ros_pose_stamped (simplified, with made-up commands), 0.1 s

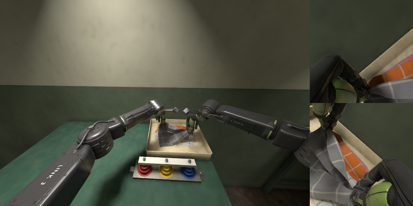R 618 -187 883, -7 7 -100, 99 14 -6, 0, tips 18 42 125, 22 54 127, 7 53 127, -12 47 122, -28 49 110. L 709 -31 877, 13 -7 -99, -98 17 -14, 0, tips 17 -40 125, 22 -51 126, 6 -48 124, -13 -47 122, -28 -49 109. Base. Camera 116 2 1307, 90 4 -44, 4 -100 0
right_pose: {position: {x: 0.6184, y: -0.1871, z: 0.8831}, orientation: {x: -0.654, y: -0.755, z: -0.003, w: 0.047}}
right_gripper: {position: 0.0000}
right_thumb: {thumb_x: 0.0175, thumb_y: 0.0418, thumb_z: 0.1248}
right_index: {index_x: 0.0221, index_y: 0.0540, index_z: 0.1267}
right_middle: {middle_x: 0.0074, middle_y: 0.0531, middle_z: 0.1267}
right_ring: {ring_x: -0.0125, ring_y: 0.0469, ring_z: 0.1217}
right_little: {little_x: -0.0279, little_y: 0.0488, little_z: 0.1097}
left_pose: {position: {x: 0.7085, y: -0.0312, z: 0.8769}, orientation: {x: -0.640, y: 0.765, z: -0.067, w: 0.026}}
left_gripper: {position: 0.0000}
left_thumb: {thumb_x: 0.0166, thumb_y: -0.0403, thumb_z: 0.1251}
left_index: {index_x: 0.0222, index_y: -0.0512, index_z: 0.1260}
left_middle: {middle_x: 0.0056, middle_y: -0.0483, middle_z: 0.1242}
left_ring: {ring_x: -0.0127, ring_y: -0.0470, ring_z: 0.1220}
left_little: {little_x: -0.0280, little_y: -0.0491, little_z: 0.1094}
base: {forward: 0.0000, left: 0.0000, turn_left: 0.000}

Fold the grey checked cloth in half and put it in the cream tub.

right_pose: {position: {x: 0.6175, y: -0.1871, z: 0.8827}, orientation: {x: -0.654, y: -0.755, z: -0.003, w: 0.047}}
right_thumb: {thumb_x: 0.0210, thumb_y: 0.0813, thumb_z: 0.1015}
right_index: {index_x: 0.0191, index_y: 0.0282, index_z: 0.1134}
right_middle: {middle_x: 0.0049, middle_y: 0.0392, middle_z: 0.1191}
right_ring: {ring_x: -0.0125, ring_y: 0.0472, ring_z: 0.1217}
right_little: {little_x: -0.0278, little_y: 0.0488, little_z: 0.1097}
left_pose: {position: {x: 0.7069, y: -0.0314, z: 0.8775}, orientation: {x: -0.640, y: 0.765, z: -0.067, w: 0.026}}
left_thumb: {thumb_x: 0.0213, thumb_y: -0.0818, thumb_z: 0.1013}
left_index: {index_x: 0.0179, index_y: -0.0266, index_z: 0.1137}
left_middle: {middle_x: 0.0047, middle_y: -0.0387, middle_z: 0.1187}
left_ring: {ring_x: -0.0127, ring_y: -0.0469, ring_z: 0.1220}
left_little: {little_x: -0.0275, little_y: -0.0498, little_z: 0.1095}
base: {forward: 0.0000, left: -0.0002, turn_left: 0.000}
